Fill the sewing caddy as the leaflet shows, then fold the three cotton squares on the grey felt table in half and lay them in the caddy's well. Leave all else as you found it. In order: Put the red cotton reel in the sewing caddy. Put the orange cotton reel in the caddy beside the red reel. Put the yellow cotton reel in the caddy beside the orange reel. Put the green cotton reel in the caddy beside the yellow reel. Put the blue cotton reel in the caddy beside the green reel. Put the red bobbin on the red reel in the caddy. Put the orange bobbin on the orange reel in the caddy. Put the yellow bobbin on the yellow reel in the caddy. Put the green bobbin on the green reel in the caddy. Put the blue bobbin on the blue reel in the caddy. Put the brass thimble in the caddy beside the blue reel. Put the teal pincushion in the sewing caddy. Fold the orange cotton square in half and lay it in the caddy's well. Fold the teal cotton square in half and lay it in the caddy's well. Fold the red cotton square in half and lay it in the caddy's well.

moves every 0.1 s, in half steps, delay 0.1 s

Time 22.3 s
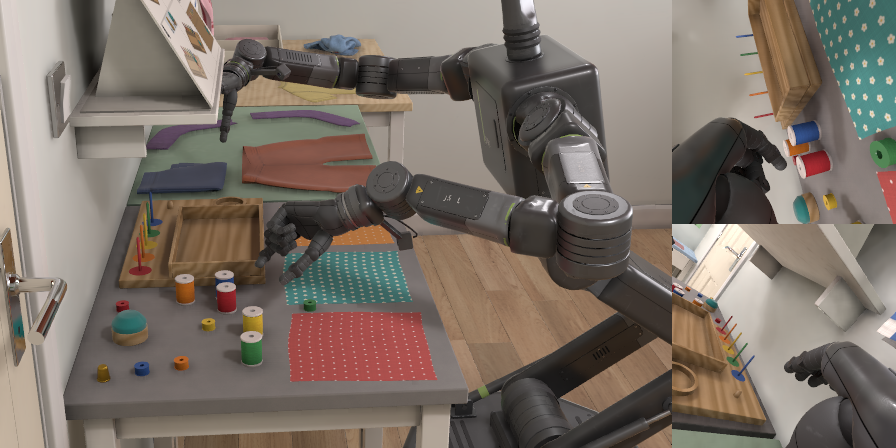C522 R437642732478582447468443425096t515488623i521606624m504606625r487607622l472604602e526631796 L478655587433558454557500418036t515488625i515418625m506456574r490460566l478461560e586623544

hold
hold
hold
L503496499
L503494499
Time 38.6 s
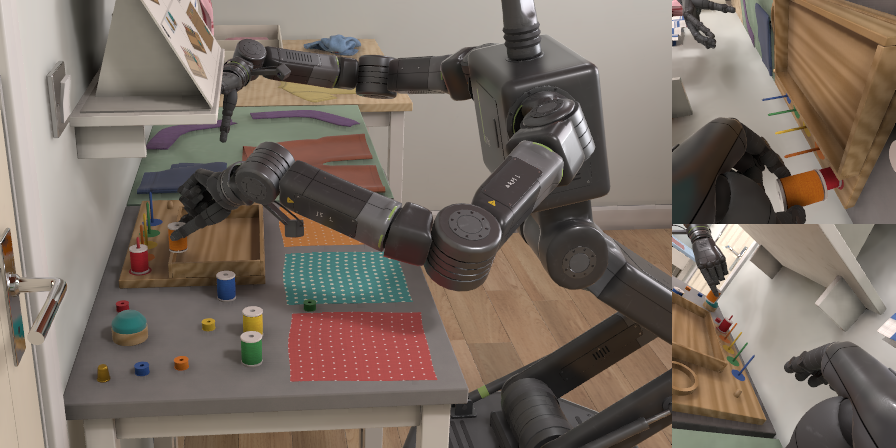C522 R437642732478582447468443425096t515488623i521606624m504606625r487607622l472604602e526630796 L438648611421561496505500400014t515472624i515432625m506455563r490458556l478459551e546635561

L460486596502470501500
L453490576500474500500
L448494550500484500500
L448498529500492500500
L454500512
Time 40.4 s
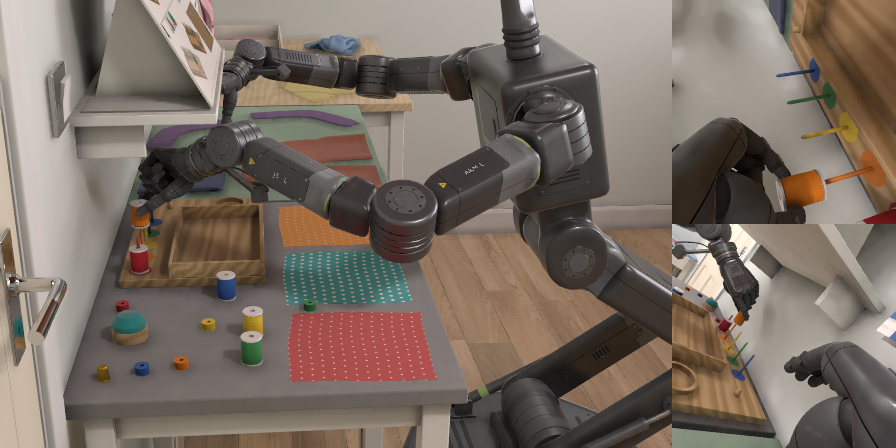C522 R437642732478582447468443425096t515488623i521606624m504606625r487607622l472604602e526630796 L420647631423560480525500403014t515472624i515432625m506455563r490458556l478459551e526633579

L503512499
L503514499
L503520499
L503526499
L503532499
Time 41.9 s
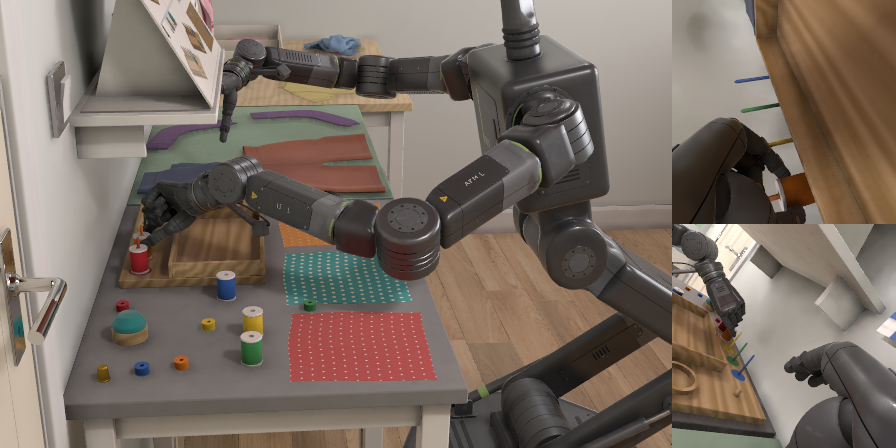C522 R437642732477582447468443425096t515488623i521606624m504606625r487607622l472604602e526630796 L420662631423560480525500403014t515472624i515432625m506455563r490458556l478459551e528640580

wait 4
Lt500495499i501506499
Lt500501500i500501500
Li500499500
Lt500501500i500498500
Lt500502500i500498500
Lt500503500i500497500
Lt500504500m500500501r500500501l500500501
Lt500504500m500501505r500500503l500500503
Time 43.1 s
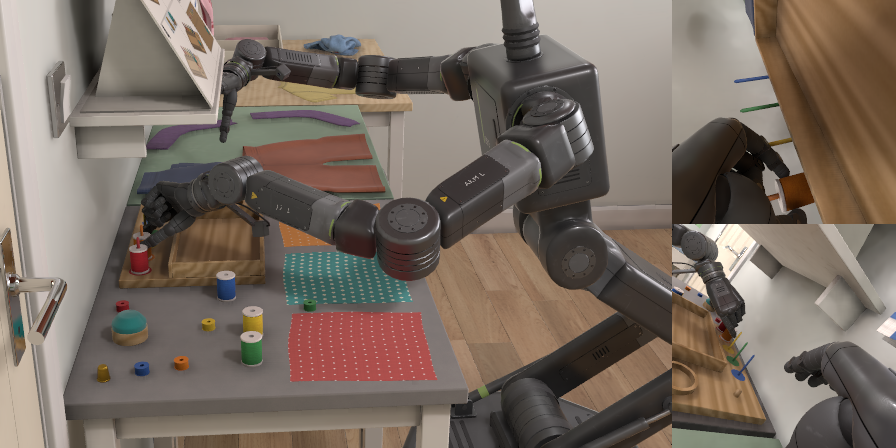C522 R437642732478582447468443425096t515488623i521606624m504606625r487607622l472604602e526630796 L420662631423561480526500403020t515476624i515429625m506455563r490458556l478459551e528640580

Li500499500m500500506r500501503l500501503
Lm500500506r500502507l501502505
Lm500500506r500501505l500501503
Lm500501505r500500504l500500503
Lr500500502l500500502
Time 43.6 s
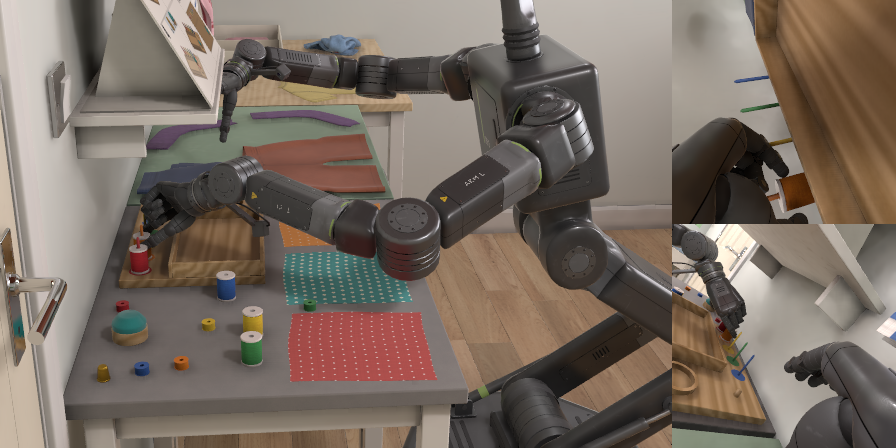C522 R437642732478582447468443425096t515488623i521606624m504606625r487607622l472604602e526630796 L420662631423561480526500403023t515479624i515427625m507456572r490460563l478460557e528640580

Lr500500502
Ll501500501
L504494500r500500501l501500501
L518482503
L532468506m500500501l500501501
L546462508
L554464504500496500500t500501500i500499500
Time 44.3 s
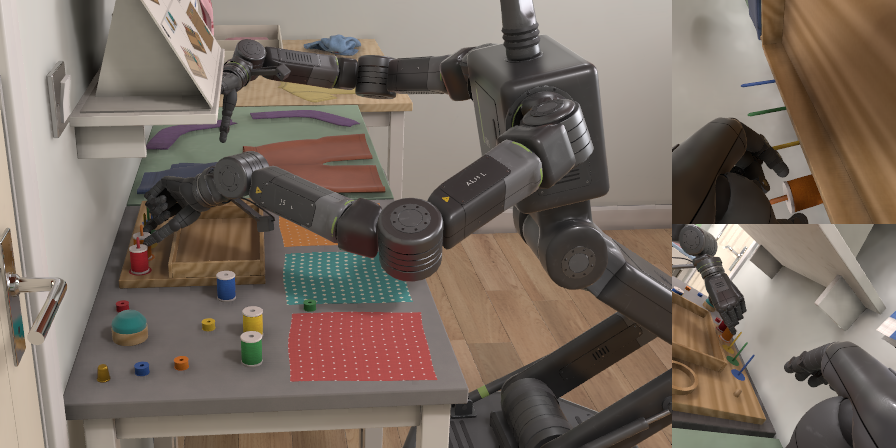C522 R437642732478582447468443425096t515488623i521606624m504606625r487607622l472604602e526630796 L423659632423560480525500403023t515479624i515427625m507457574r490460566l479461559e530639578

L558474490502494501500e528494466
L554484472502492501500t500502500
L552490450500490500500
L551492436500490500500i500499500
L549492425500490500500
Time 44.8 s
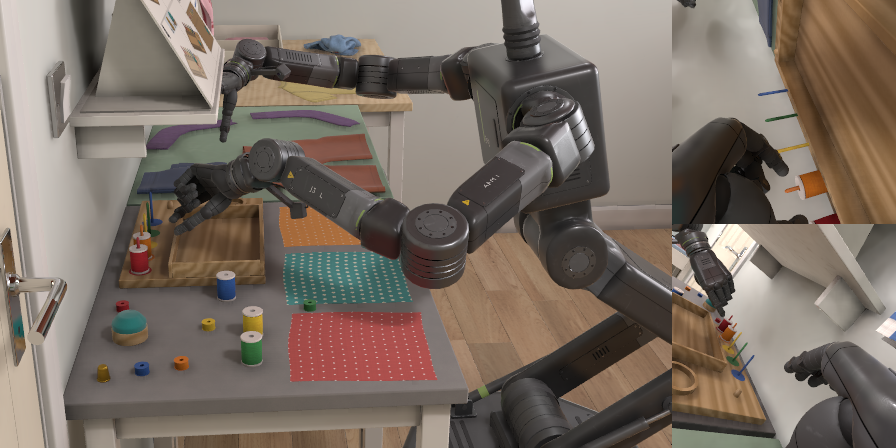C522 R437642732478582447468443425096t515488623i521606624m504606625r487607622l472604602e526630796 L436653627424560476531500405025t514481624i515426625m507457574r490460566l478461560e538638568

L549494414500492500500t501501500
L549494408500492500500
L548496405500490500500i500499500
L549496403500490500500
L548498405500490500500t500501500i500499500
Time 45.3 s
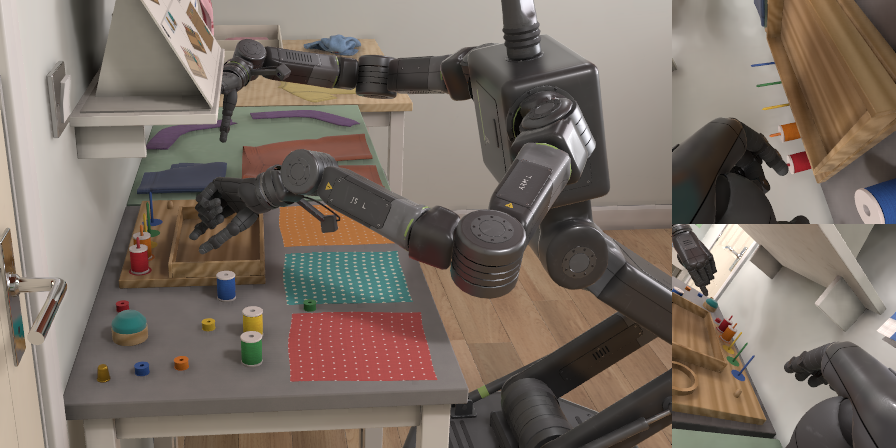C522 R437642732478582447468443425096t515488623i521606624m504606625r487607622l472604602e526630796 L449652605426560469539501408026t515481624i515425625m507456574r490460566l478461560e556634555

L550496412500490500500
L550500421501490498500
L549506429501490498500
L550514434500488500500
L547524441500488500500
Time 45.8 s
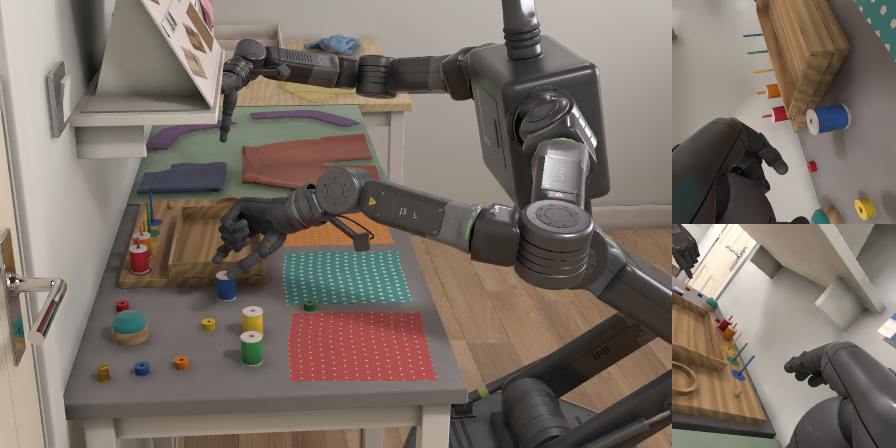C522 R437642732477582447468443425096t515488623i521606624m504606625r487607622l472604602e526630796 L461652582429560463547501412028t515482624i515424625m507456574r490460566l478461560e576627546

L542528448500490500500
L533524459500492500500
L526516472498494499500
L514508486
L506502496500498500500
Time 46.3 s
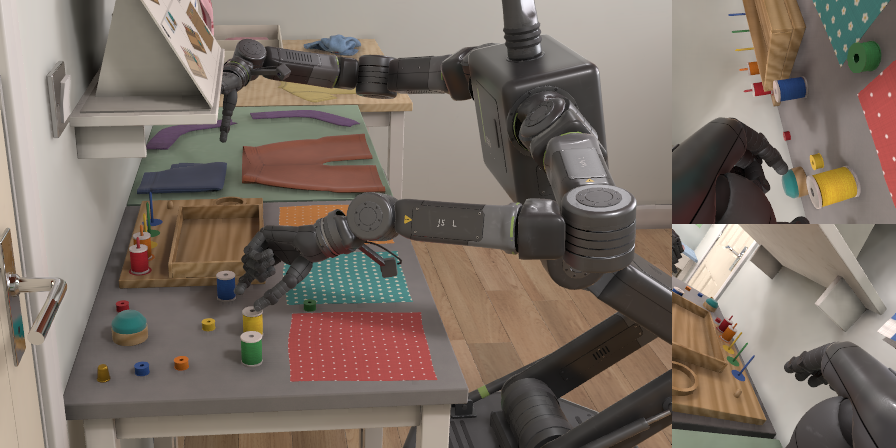C522 R437642732477582447468443425096t515488623i521606624m504606625r487607622l472604602e526630796 L471659570432560457554501416028t515482624i515424625m507456574r490460566l478461560e588620544

hold
hold
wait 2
L501496503
hold
hold
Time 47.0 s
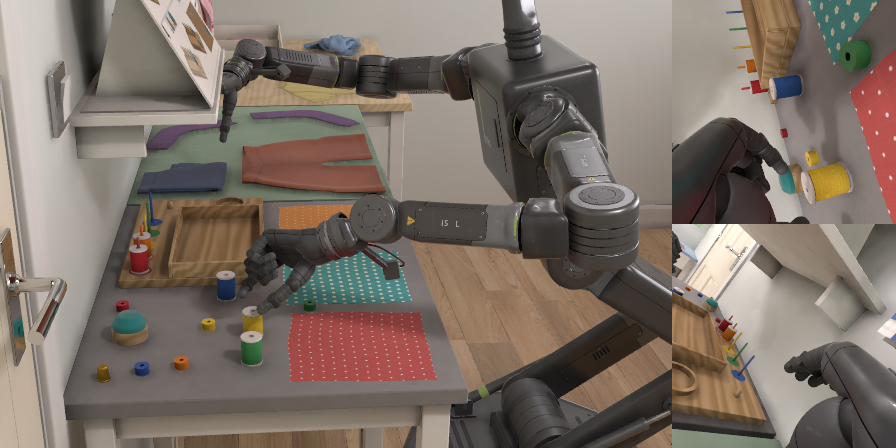C522 R437642732477582447468443425096t515488623i521606624m504606625r487607622l472604602e526630796 L471659569433560457554501416028t515482624i515424625m507456574r490460566l478461560e588620544

L501498503
hold
L502498501
hold
L503506499
L502514501
L502522501
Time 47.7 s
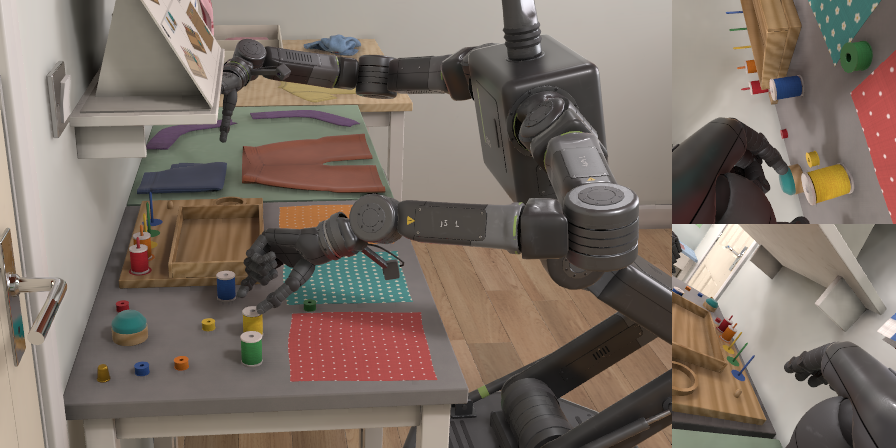C522 R437642732477582447468443425096t515488623i521606624m504606625r487607622l472604602e526630796 L471659569433560457554501416028t515482624i515424625m507456574r490460566l478461560e588620544

L502526501
L502524501499500497500
L502514501
L502506501500500500500
hold
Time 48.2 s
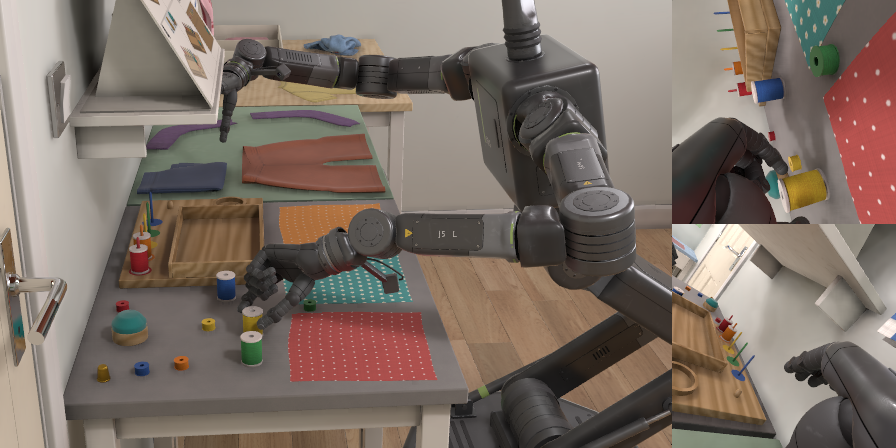C522 R437642732478582447468443425096t515488623i521606624m504606625r487607622l472604602e526630796 L471665569433560456554500416028t515482624i515424625m507456574r490460566l478461560e587622544

hold
L502496501t500498500i500503500
Lt500492500i500509500
Lt500489500i500512500
Lt500489500i500511500
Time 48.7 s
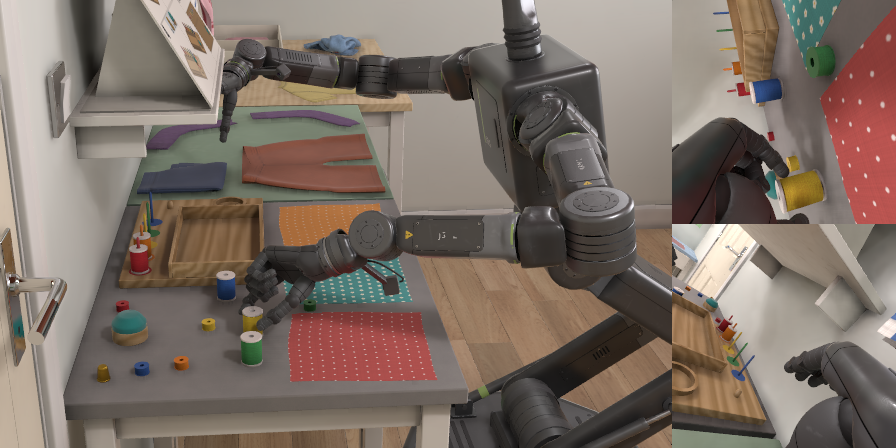C522 R437642732477582447468443425096t515488623i521606624m504606625r487607622l472604602e526630796 L471666569433560457554500416020t515478624i515430626m507457574r490460566l478461560e588622544

Lt500495501i500506500
Lt500500499i501504499m500500499
Lt501495498i502508497m500500498r500500498l501499498
Lt501490497i502512496m500500497r500500497
Li501510497m500500497r500500497l501499497
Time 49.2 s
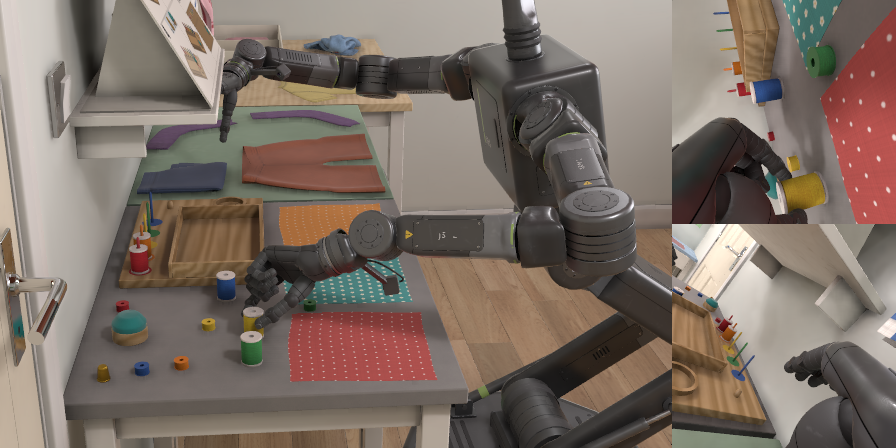C522 R437642732477582447468443425096t515488623i521606624m504606625r487607622l472604602e526630796 L471666569433560457554500416015t515475624i516436625m507456573r490460565l479461559e588622544

Lt501488497m500500497r500500497
Lm500500497r500500497l500500498
Lm500500497r500500497l500500498
hold
Li502511497m500500497r500499497l500499498
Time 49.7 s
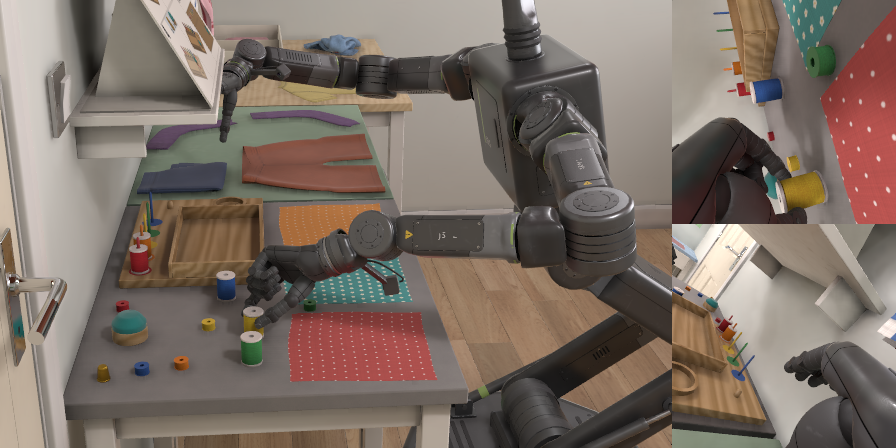C522 R437642732477582447468443425096t515488623i521606624m504606625r487607622l472604602e526630796 L471666569433560457554500416014t515474624i515435625m507456568r490460560l479460555e588622544

L502486501
L502464501m500500497r500499497l500499498
L496446509500502500500
L489440522500506500500m500499498r500499498l500499498
L476446544500508500500
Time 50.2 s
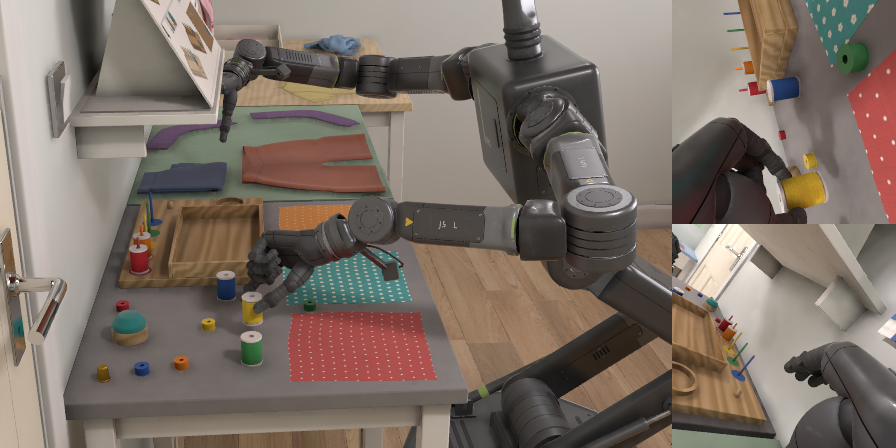C522 R437642732477582447468443425096t515488623i521606624m504606625r487607622l472604602e526630796 L471658571433560457554500416014t515474624i516435625m507456564r490459557l478459552e588620544

L460456568500510500500e439526508
L451466586500510500500
L451474586499510502500
L456482586499510502500
L460486585500510500500
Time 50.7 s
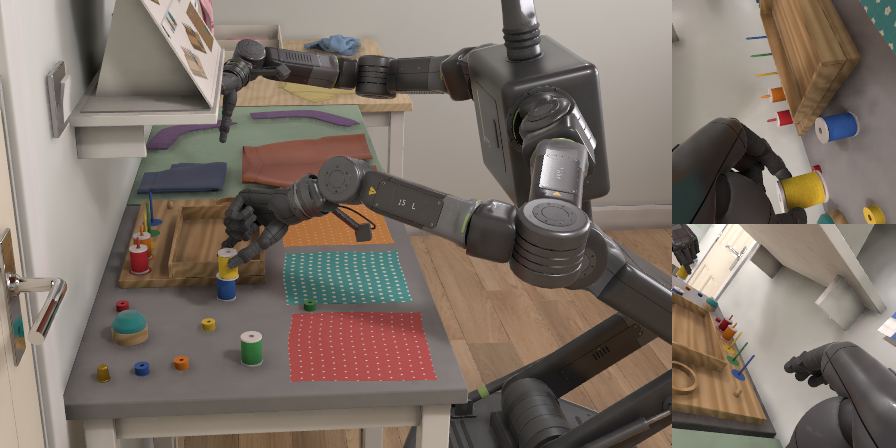C522 R437642732478582447468443425096t515488623i521606624m504606625r487607622l472604602e526631796 L460650589429560463546500411014t515474624i516435625m507455564r490458556l478458551e573627547

L461486588500510500500
L460488590500510500500
L459488593500510500500
L459488593499510502500
L460490592501510503500
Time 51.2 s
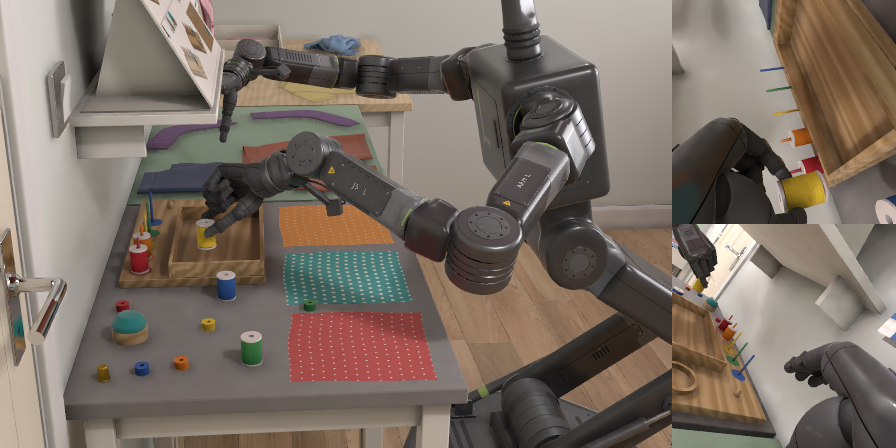C522 R437642732477582447468443425096t515488623i521606624m504606625r487607622l472604602e526630796 L449647613426561470538500407014t515474624i516435625m507455564r490458556l478458551e552634557

L459492589502510501500
L457494582500508500500
L455494577500508500500
L450494566499510502500
L447494559499510502500
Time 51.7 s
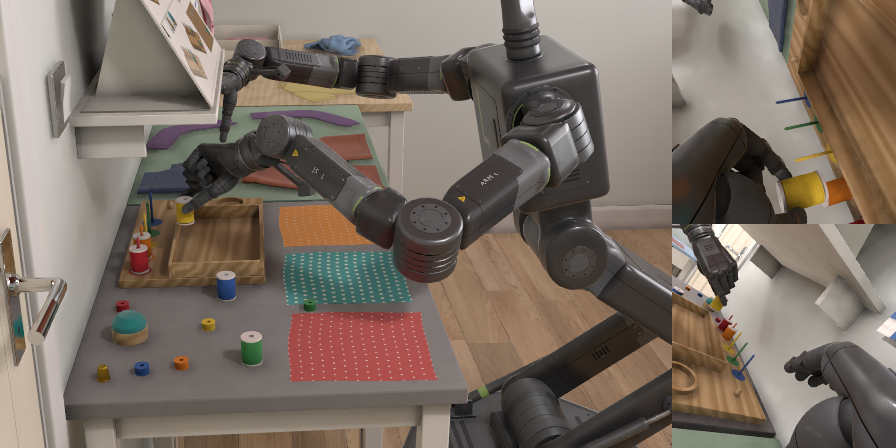C522 R437642732477582447468443425096t515488623i521606624m504606625r487607622l472604602e526630796 L437646635424561476530500405014t515474624i516435625m507455564r490458556l478458551e535636571

L446496545500508500500e456486552
L442498533e459484549
L444498521501502503500e467486545
L454500512e474492539
L470496505
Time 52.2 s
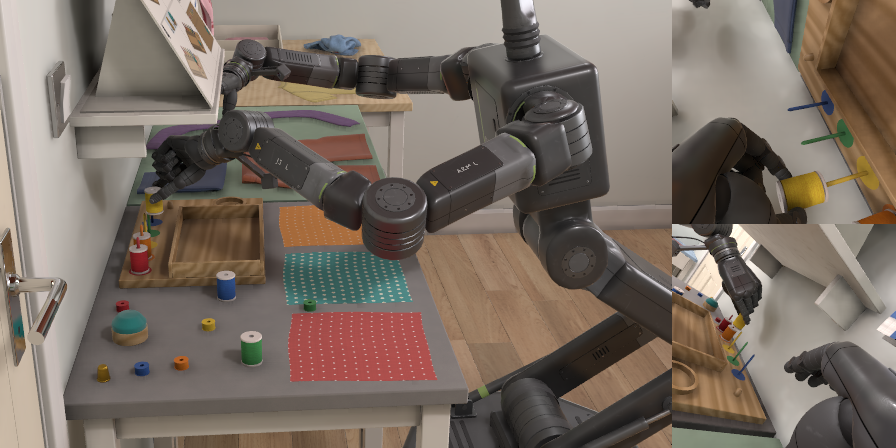C522 R437642732478582447468443425096t515488623i521606624m504606625r487607622l472604602e526630796 L422646645423560479526500403014t515474624i516435625m507455564r490458556l478458551e523633584

hold
L499498497
hold
hold
hold
hold
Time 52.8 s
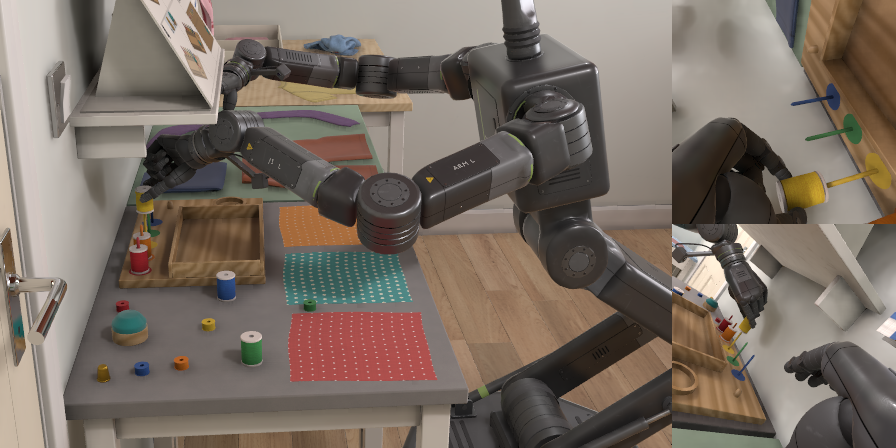C522 R437642732478582447468443425096t515488623i521606624m504606625r487607622l472604602e526630796 L419646646423560479526500403014t515474624i516435625m507455564r490458556l478458551e521632588

hold
L503498497t502489498i501510498m500500499r499499500
hold
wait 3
L500498496
L498500495
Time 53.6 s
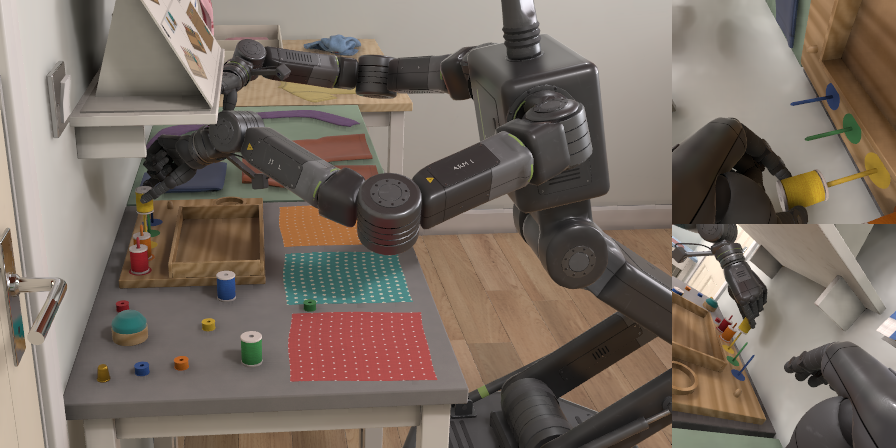C522 R437642732478582447468443425096t515488623i521606624m504606625r487607622l472604602e526630796 L419646645423560479526500403014t516473624i515435626m507455563r489457556l478458551e522633587

L500504496
L503508499
L503510499
L503510499
L503512499
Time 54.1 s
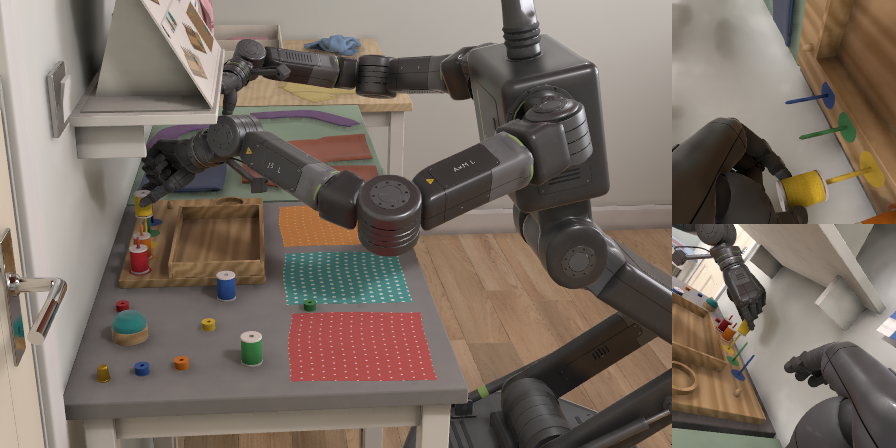C522 R437642732478582447468443425096t515488623i521606624m504606625r487607622l472604602e526630796 L418648645423560479526500403014t516473624i515435626m507455563r489457556l478458551e522633587

L503516499
L503520497t500490497i502512496
L503526497
L503530499
L503530499
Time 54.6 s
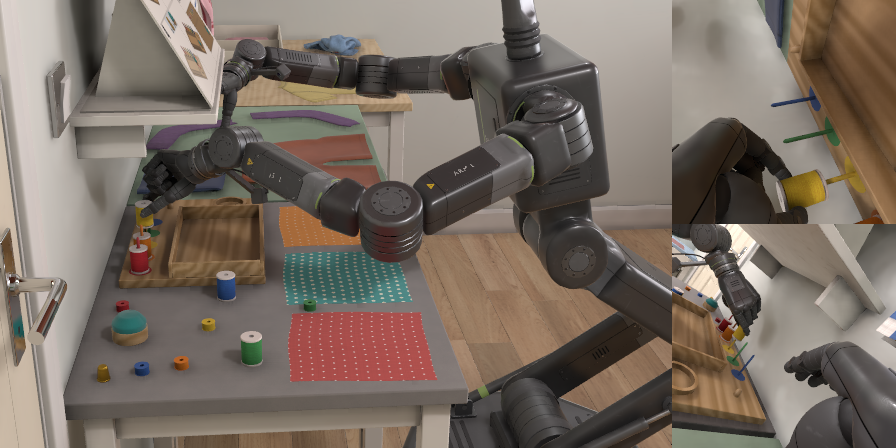C522 R437642732478582447468443425096t515488623i521606624m504606625r487607622l472604602e526630796 L418653645423560479526500403014t516474624i516435625m507455563r489457556l478458551e523636587

L503530499
L503528499
L503522499
L503514499i501510498
hold
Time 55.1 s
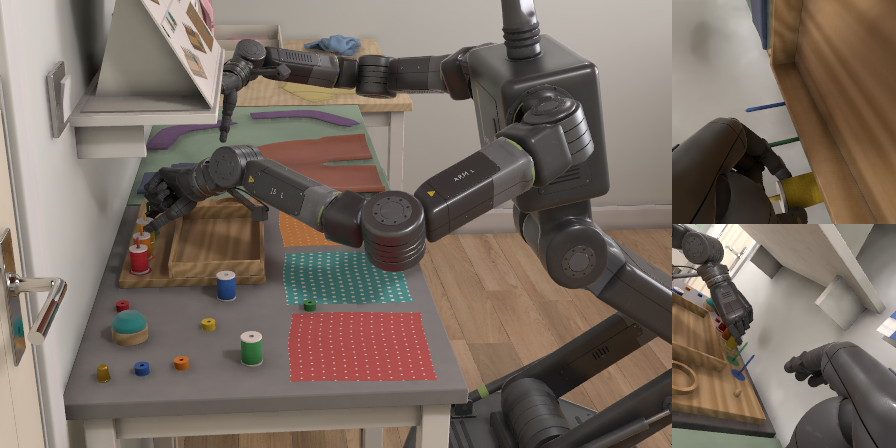C522 R437642732478582447468443425096t515488623i521606624m504606625r487607622l472604602e526630796 L418661645423560479526500403014t516474624i516435625m507455563r489457556l478458551e524640588

hold
hold
Lt500492499i501509498
Lt500497499i500503499
Lt500501500i500499500
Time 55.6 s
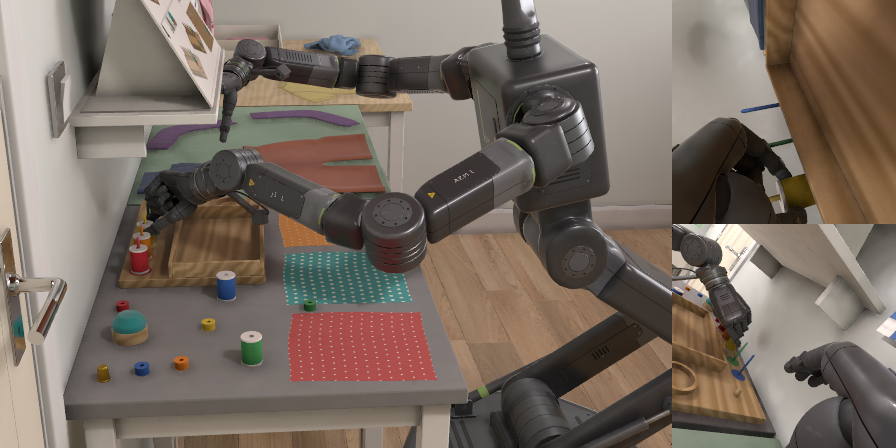C522 R437642732477582447468443425096t515488623i521606624m504606625r487607622l472604602e526630796 L418662645423560479526500403014t516474624i515435626m507455563r489457556l478458551e524640588

Lt500501500i500499500
Lt500502500i500498500
Lt500502500i500498500
Lt500505500i500493500m500500502r500501501l500501501
Lm500501506r501503503l500500503
Lt500502500m500502507r500502506l500501504
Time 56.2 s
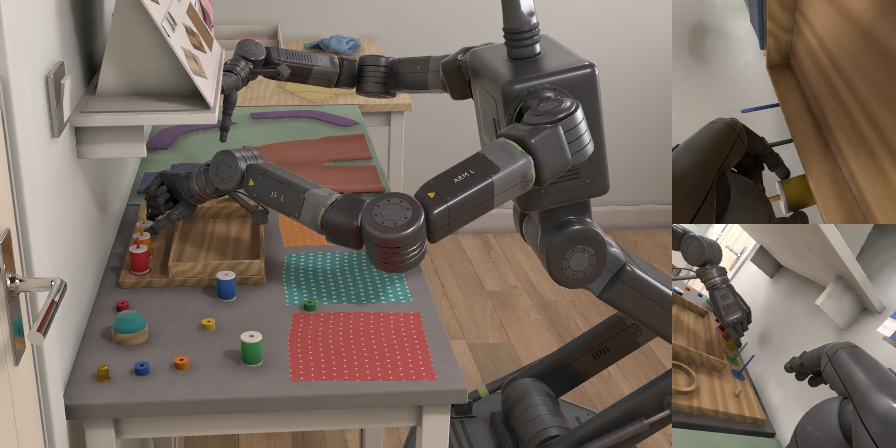C522 R437642732478582447468443425096t515488623i521606624m504606625r487607622l472604602e526630796 L418662645423560479526500403022t515479624i515428626m507455564r490458557l478458552e524640588

Li500499499m499501507l501502506
Lm499500505r500500503
Lm500499504r500500502l500500502
Lr500500502l500500502
Lr500500502
Lr500500502
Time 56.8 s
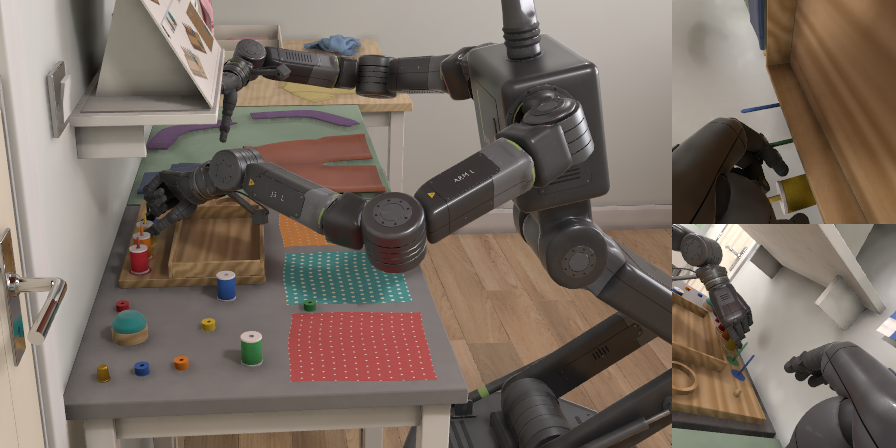C522 R437642732478582447468443425096t515488623i521606624m504606625r487607622l472604602e526630796 L418662645423560479526500403024t515480624i515426625m507456574r490460564l478460559e524640588

Lr500500502l501501501
L511490500
L526474506
L540462507
L551460507500498500500
L553470497500494500500t500497500i500503500l500500499
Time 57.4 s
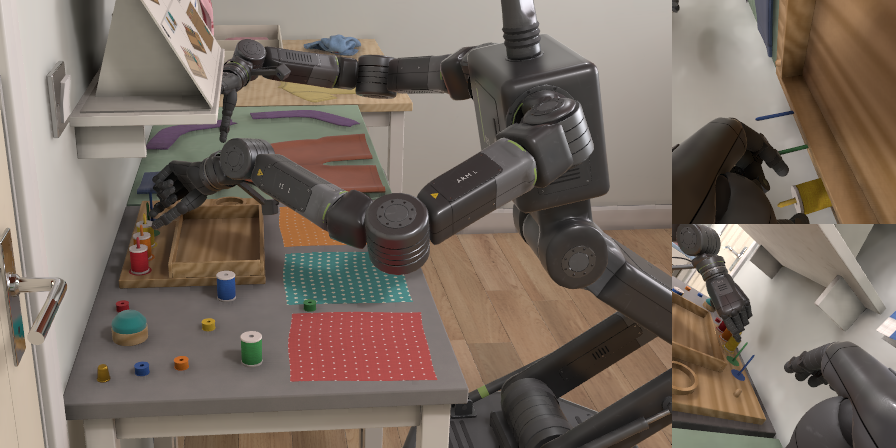C522 R437642732478582447468443425096t515488623i521606624m504606625r487607622l472604602e526630796 L424657646423560479526500403024t515480624i515426625m507456574r490460566l479461560e525640586

L552482484501492498500t500501500i500500501
L547490467501490498500
L546492454500490500500
L545494440500490500500i500499500
L544492427500490500500
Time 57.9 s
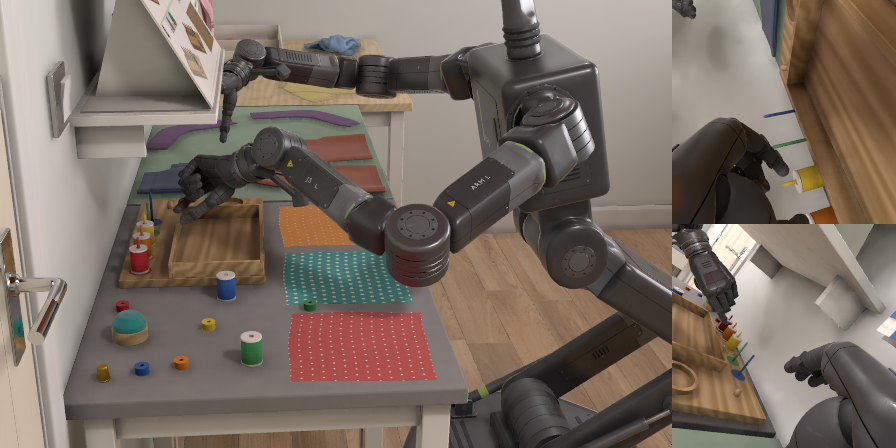C522 R437642732478582447468443425096t515488623i521606624m504606625r487607622l472604602e526630796 L436653639424560474533500406025t515480624i515426626m507456574r490460566l478461559e532641577

L544494416500488500500t500501501
L542494409501488498500
L541496400501490498500t500501500
L540494398500490500500e570474442
L540496393500490500500i500499500
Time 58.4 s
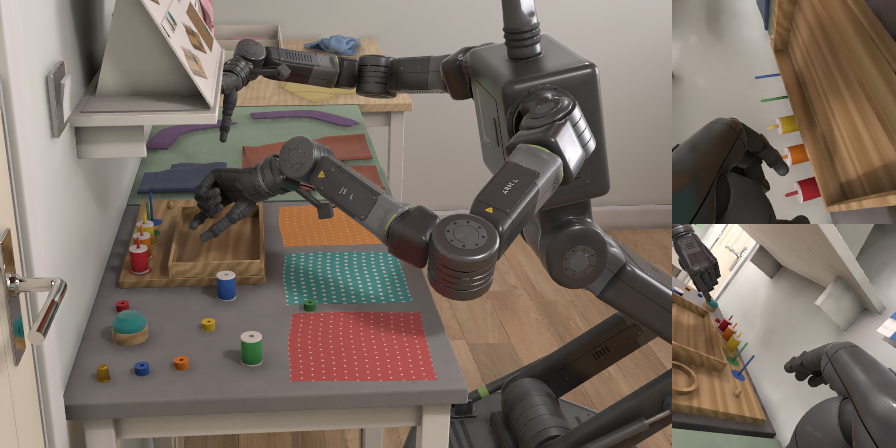C522 R437642732478582447468443425096t515488623i521606624m504606625r487607622l472604602e526630796 L447652616428561467542500409026t515481624i515425626m507456574r490460566l478461559e546639562

L539496395500490500500
L539496395500488500500t500501500
L538498399498488499500
L536496402498490499500
L537498407501490498500
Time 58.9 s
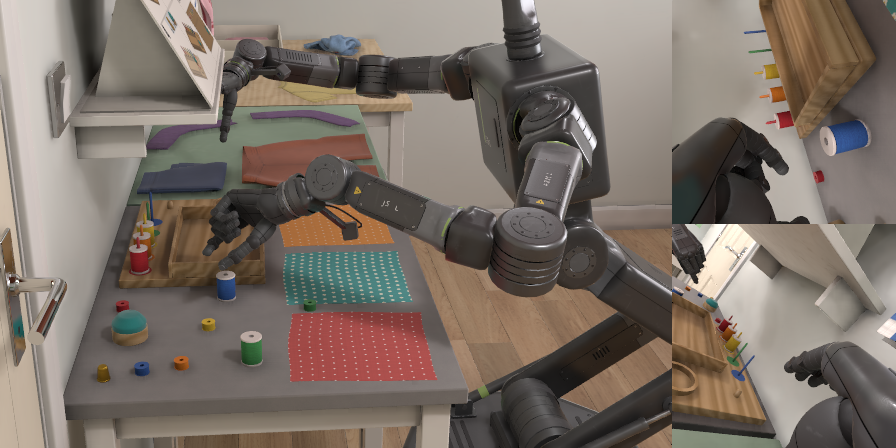C522 R437642732477582447468443425096t515488623i521606624m504606625r487607622l472604602e526630796 L457652589431560460551500414027t515482624i515424626m507456574r490460566l478461559e566632550

L536500413500488500500
L537504418500486500500
L536510420500486500500
L535516421500484500500
L532522424500486500500
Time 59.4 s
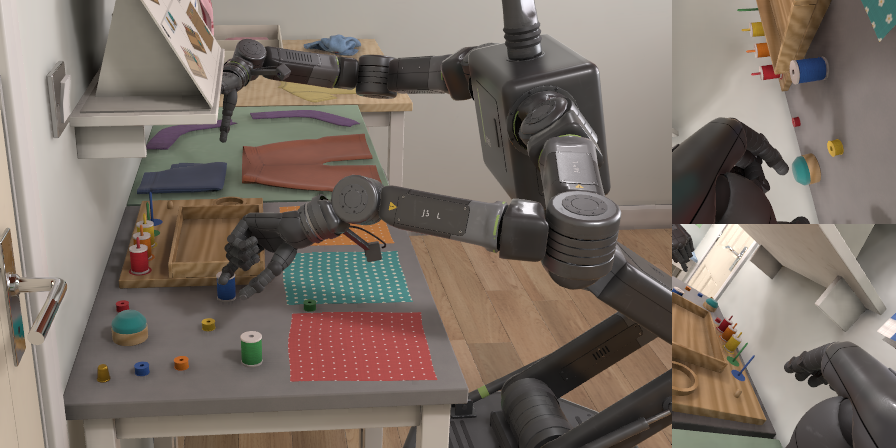C522 R437642732477582447468443425096t515488623i521606624m504606625r487607622l472604602e526630796 L466653566436560452560500420028t515482624i515424626m507456574r490460566l478461559e582623545

L529522432500486500500
L525518443500488500500
L519514456498492499500
L513508473498496499500
L506502490500498500500
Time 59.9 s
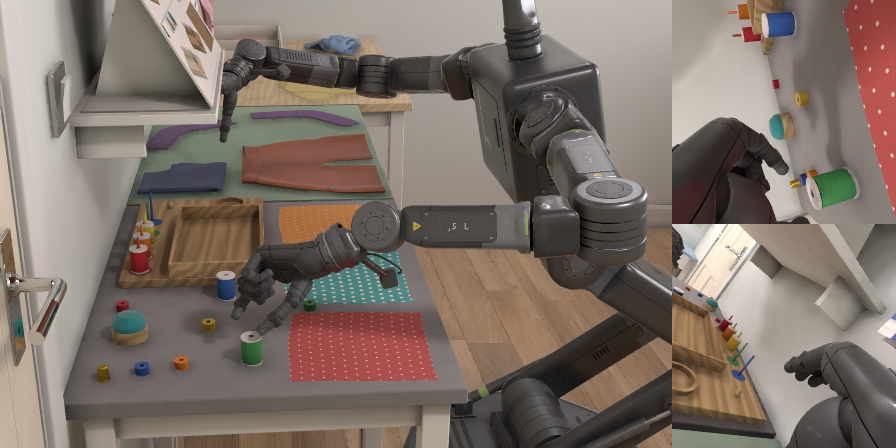C522 R437642732477582447468443425096t515488623i521606624m504606625r487607622l472604602e526630796 L472658551441560446567500426028t515482624i515424626m507456574r490460566l478461559e591618544

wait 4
L501496503
hold
L501496503
hold
hold
hold
L501506503
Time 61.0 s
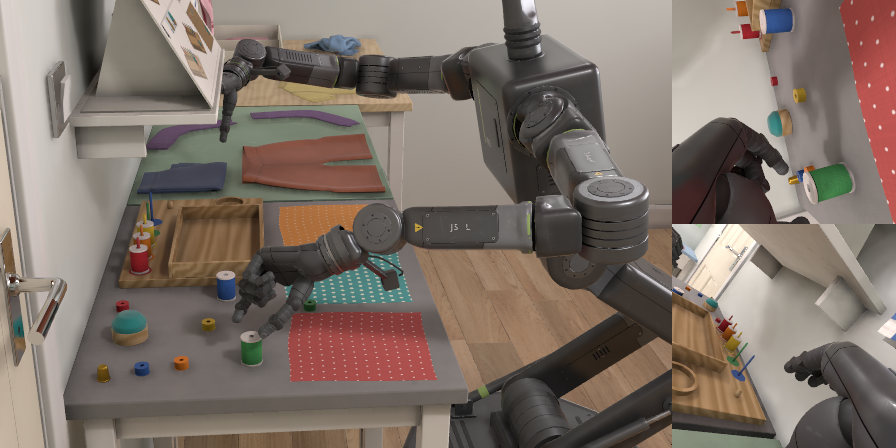C522 R437642732477582447468443425096t515488623i521606624m504606625r487607622l472604602e526630796 L472659550441561446568500427028t515482624i515424626m507456574r490460566l478461559e591617544

L501514503
L502524501
L502528501
L504526501
L504516501
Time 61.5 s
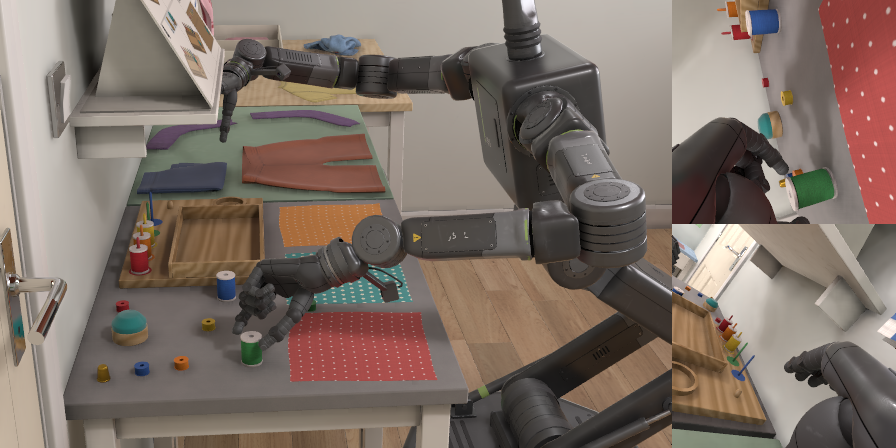C522 R437642732477582447468443425096t515488623i521606624m504606625r487607622l472604602e526630796 L472664550441561446568500426028t515482624i515424626m507456574r490460566l478461559e591618544

L504506501
hold
L501498503
Lt500497500i500504499
Lt500492500i500510499
Lt500488500i500513500
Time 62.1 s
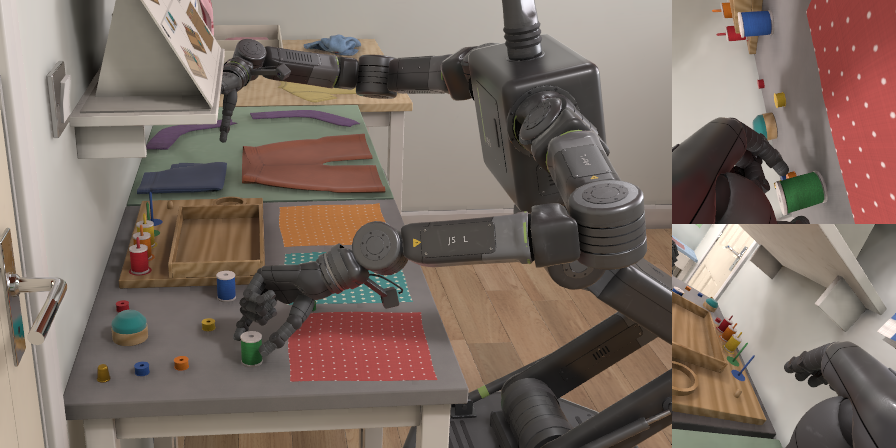C522 R437642732477582447468443425096t515488623i521606624m504606625r487607622l472604602e526630796 L472666551441561446568500427025t515481624i515427625m507456574r490460566l478461559e590619544

Lt500489500
Lt500498499i500502499
Lt500495498i501506497m500500498r500499498l500499498
Lt501491497i502510496m500500497r500500497l501500497
Li502509498m500500497r500500497l501499497
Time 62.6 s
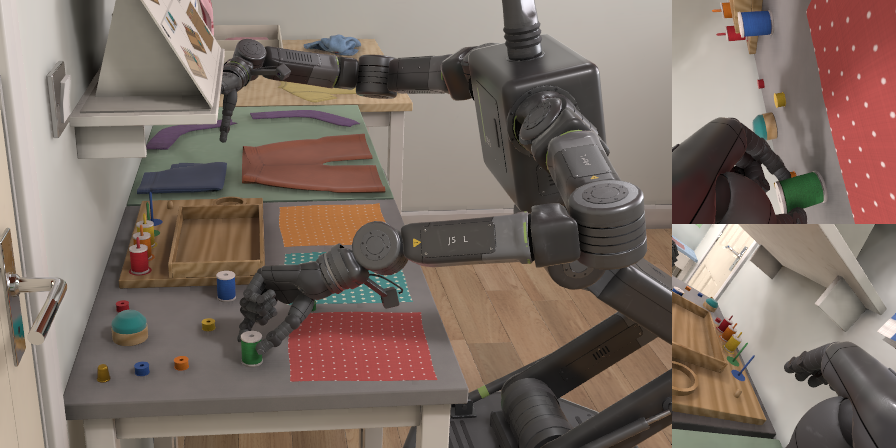C522 R437642732477582447468443425096t515488623i521606624m504606625r487607622l472604602e526630796 L472666551442561446568500427015t515474624i515434625m507456573r490460565l478461558e590619544

Lt501490498m500500497r500500497l501499498
Li501509498m500500497r500500497l501499498
Li501510497m500500497r500500497l500500498
Lm500500497r500500497l500500498
L502486501
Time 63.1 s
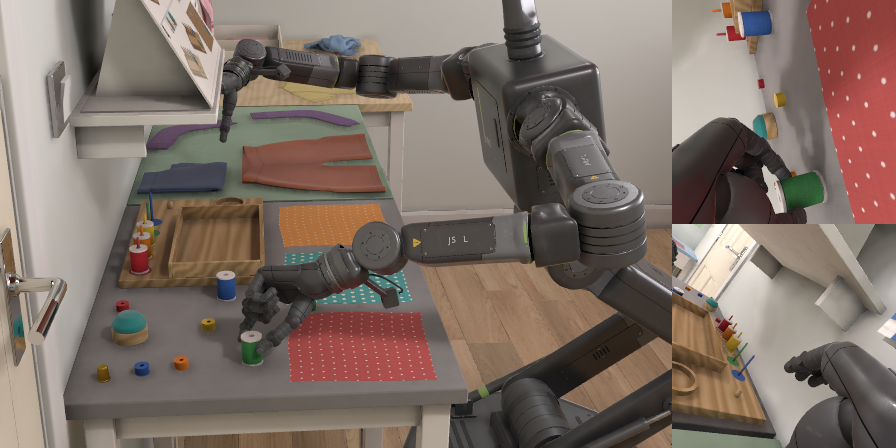C522 R437642732477582447468443425096t515488623i521606624m504606625r487607622l472604602e526630796 L472666551441561446568500427014t515473624i516434625m507456568r490460560l479460554e590619544

L502464501t501490498m500500497r500499497l500499498
L499446508
L494444521497506501500m500500497l500499498
L487452544497510501500
L476460572500512500500m500499498r500499499
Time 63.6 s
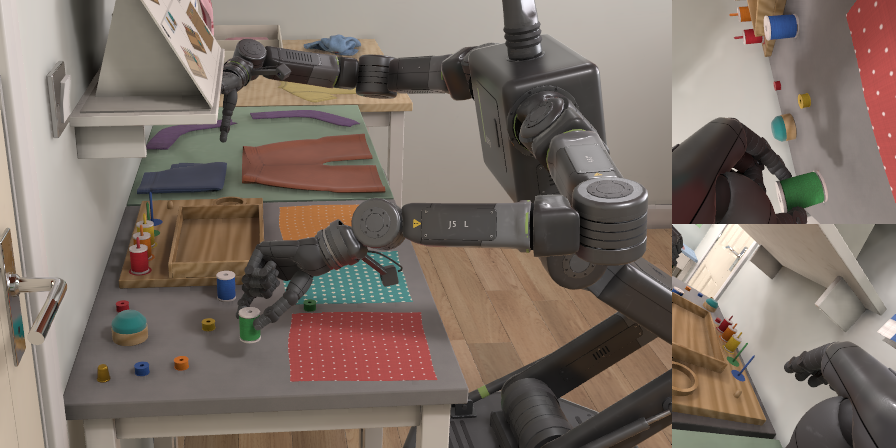C522 R437642732477582447468443425096t515488623i521606624m504606625r487607622l472604602e526630796 L471656553440560447566499425014t515474624i516435625m507456564r490459557l478459551e591618544

L466468592500512500500
L462476601500512500500e434532509
L464482598500512500500i501509498r499498499e433532512
L466482596499512502500
L470488592500512500500
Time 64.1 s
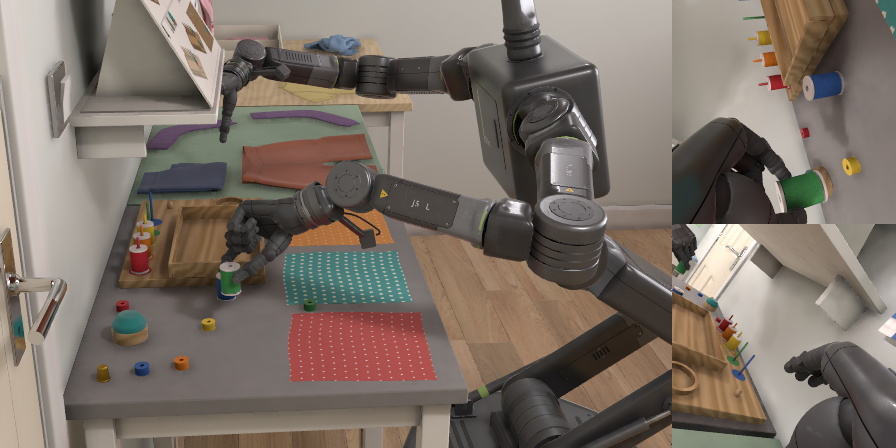C522 R437642732478582447468443425096t515488623i521606624m504606625r487607622l472604602e526631796 L462650577435560454557499418014t515473624i516434625m507455562r490457556l478458551e578625546

L470490592502512501500
L470490593502512501500
L468492597499510502500
L469490600499510502500
L469492600500510500500
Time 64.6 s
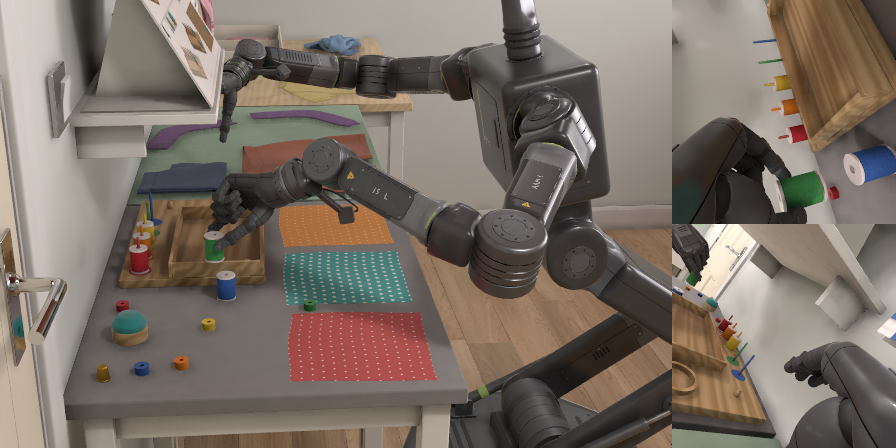C522 R437642732477582447468443425096t515488623i521606624m504606625r487607622l472604602e526630796 L454648602430560460549500413014t516473624i515434625m507455562r489457556l478458551e560633553

L470492598500512500500
L468492597500512500500
L467492595500510500500
L466494592500510500500e435502556
L463494589501512503500
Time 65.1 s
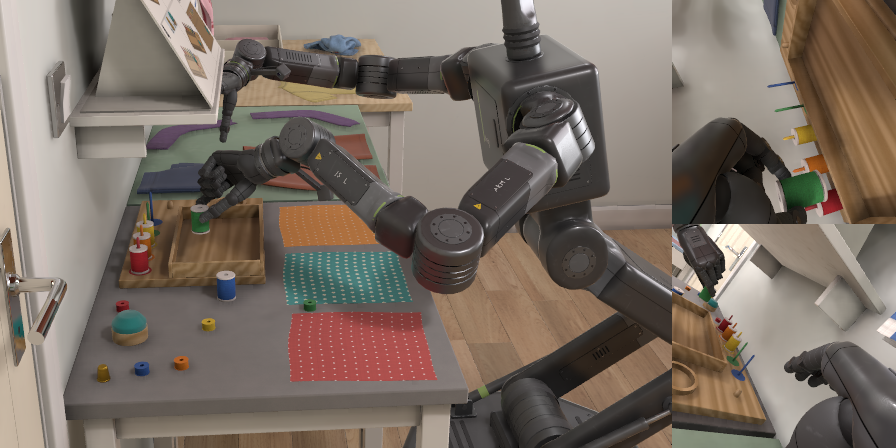C522 R437642732478582447468443425096t515488623i521606624m504606625r487607622l472604602e526630796 L445647627427560467541499409014t516473624i515434625m507455562r489457556l478458551e541638566

L463494582501512503500
L461496577500510500500
L458494569500510500500
L456496562500512500500
L455498553500512500500
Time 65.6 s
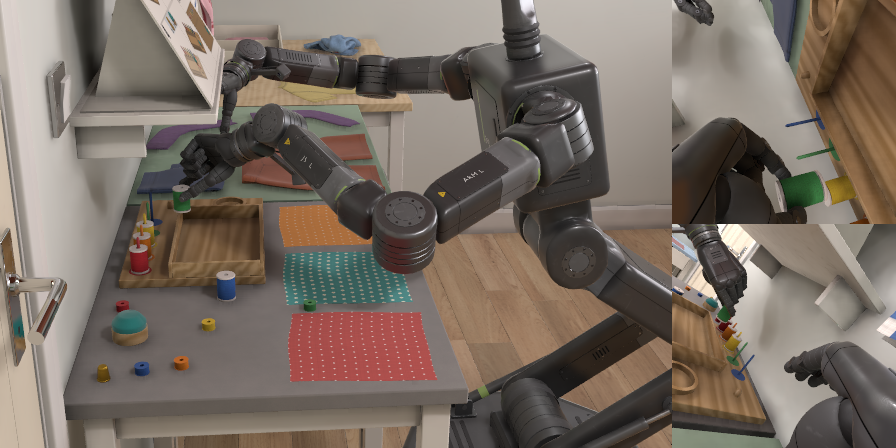C522 R437642732478582447468443425096t515488623i521606624m504606625r487607622l472604602e526630796 L434646648424560474532499405014t516473624i515434625m507455562r489457556l478458551e527637581

L452496541501508503500
L445496530501506503500
L445498519
L454498512
L470498505
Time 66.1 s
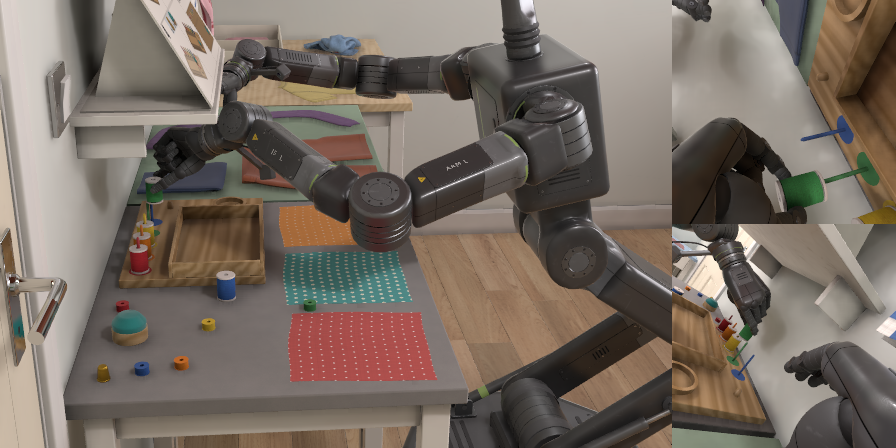C522 R437642732478582447468443425096t515488623i521606624m504606625r487607622l472604602e526630796 L420646658423560479526499403014t516473624i515434625m507455562r489457556l478458551e519634594

hold
L499498497
hold
hold
hold
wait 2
